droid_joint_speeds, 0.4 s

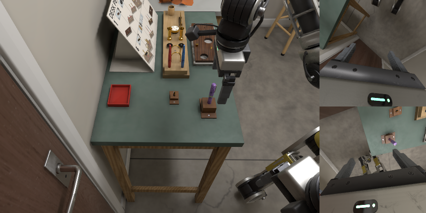R joints -14 133 35 103 -46 93 -123, 367 -289 1110, 0 0 -100, -41 -91 0, 110. L joints 136 13 -113 74 -39 90 -119, 432 23 1130, -4 -13 -99, -12 98 -13, 94. Torso joints 338. Base. Camera 660 29 1553, -22 -55 -80, -92 38 -1

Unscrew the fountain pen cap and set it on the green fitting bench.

[0.21, 0.05, -0.34, 0.12, 0.06, -0.16, 1.79, 0.00, -0.19, 0.00, 0.01, 0.43, 0.30, -0.98, 0.76, 0.32, 0.000, 0.000, 0.000, 0.000]
